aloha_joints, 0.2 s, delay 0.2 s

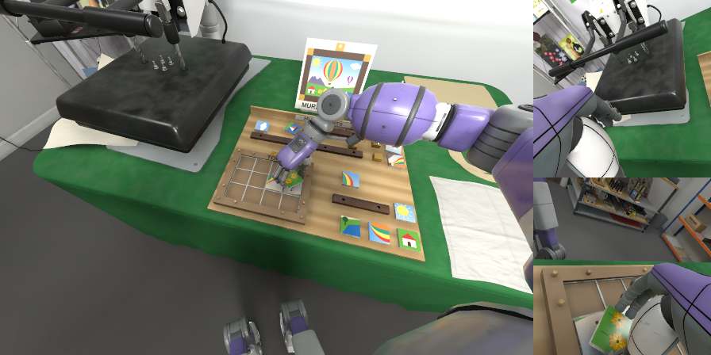R joints 86 56 -78 97 106 -65 -73, 431 -176 54, 0 -2 -100, -23 97 -2, 47, tips 15 16 124, 24 78 125, 6 78 125, -10 42 56. L joints 108 66 -28 138 92 -115 62, 357 239 408, 0 0 -100, -100 0 0, 96, tips 15 12 123, 21 -106 124, 4 -106 125, -13 -107 122. Torso joints 419. Base. Head -16 57. Camera 158 -19 519, 53 -15 -84, -28 -96 0
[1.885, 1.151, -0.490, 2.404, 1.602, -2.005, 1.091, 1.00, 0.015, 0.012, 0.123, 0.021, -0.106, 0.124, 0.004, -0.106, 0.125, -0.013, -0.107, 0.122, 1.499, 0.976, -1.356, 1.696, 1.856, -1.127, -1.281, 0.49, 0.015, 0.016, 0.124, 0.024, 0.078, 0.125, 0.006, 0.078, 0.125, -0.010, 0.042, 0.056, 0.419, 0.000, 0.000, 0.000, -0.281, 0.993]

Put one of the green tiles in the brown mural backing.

[1.884, 1.152, -0.490, 2.405, 1.601, -2.004, 1.091, 1.00, 0.015, 0.012, 0.123, 0.021, -0.106, 0.124, 0.004, -0.106, 0.125, -0.013, -0.107, 0.122, 1.426, 0.897, -1.382, 1.997, 1.186, -0.816, -0.146, 0.34, 0.016, 0.027, 0.122, 0.023, 0.073, 0.125, 0.006, 0.073, 0.124, -0.010, 0.042, 0.056, 0.419, 0.000, 0.000, 0.000, -0.280, 0.992]
